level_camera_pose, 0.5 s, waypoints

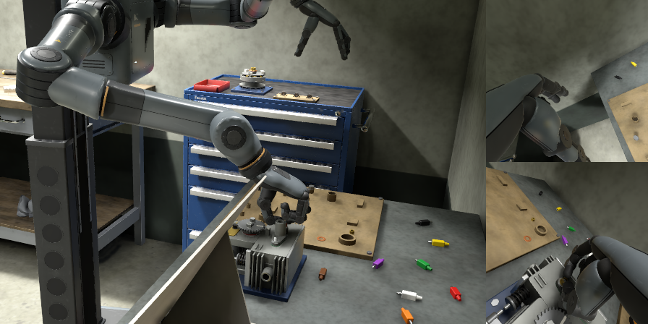R 102 440 932, 4 100 2, 100 -4 5, 0, tips 17 35 107, 25 56 108, 6 44 71, -13 41 62. L 211 160 1393, 0 100 0, -100 0 9, 96, tips 17 13 122, 29 -106 123, 6 -107 125, -18 -107 121. Base. Camera 522, 1 32 95, 100 -4 0
R525610483504600502600496505000t500500500i500500500m500500500r500500500 L553540598500600500400500509096t500500500i500500500m500500500r500500500 B500500500

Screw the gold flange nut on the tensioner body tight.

R525610483499599484571490430000t501505498i499495498m500500498r500501498
